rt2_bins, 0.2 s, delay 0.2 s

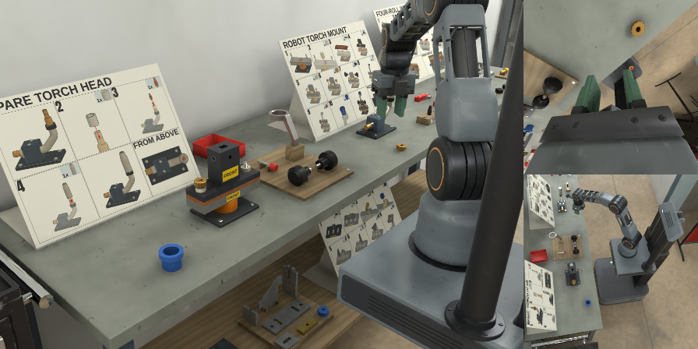R 405 -324 131, -1 1 -100, -57 -82 0, 39. Base. Camera -273 878 616, 61 -65 -45, -73 -69 1

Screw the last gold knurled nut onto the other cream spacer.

0 126 110 113 128 127 123 150 128 128 128
